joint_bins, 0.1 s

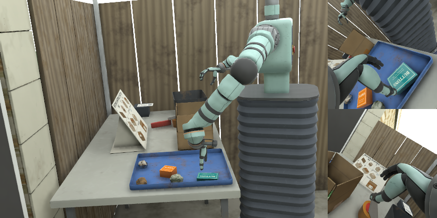R joints -13 55 -1 118 102 -34 -20, 388 -288 288, 34 47 -82, 77 36 53, 52, tips 13 7 104, 18 71 105, 3 72 105. L joints 6 79 -54 86 147 -53 -102, 236 432 82, 0 0 -100, -12 99 0, 68, tips 13 1 104, 17 -79 105, 4 -79 105. Torso joints 409. Base. Camera -115 1678 660, 36 -90 -25, -93 -35 -8

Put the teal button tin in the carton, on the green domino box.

128 128 128 128 128 128 128 162 128 128 128 128 128 128 128 128 128 129 124 128 124 127 128 128 214 128 128 128 128 128 128 128 128 128 128 128 128 128
